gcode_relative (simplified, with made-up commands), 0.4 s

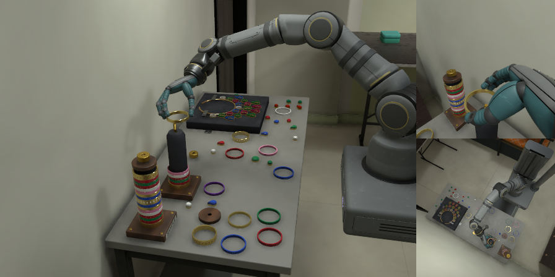R 600 25 239, -23 71 -67, 92 39 9, 51, tips 15 7 105, 18 68 106, 4 74 105. Base. Camera 262 980 709, 23 -85 -48, -97 -24 -4

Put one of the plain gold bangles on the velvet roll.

G91 G1 X4.7 Y0.8 Z-3.9 A0.1 B-0.2 C-0.5 S36.5
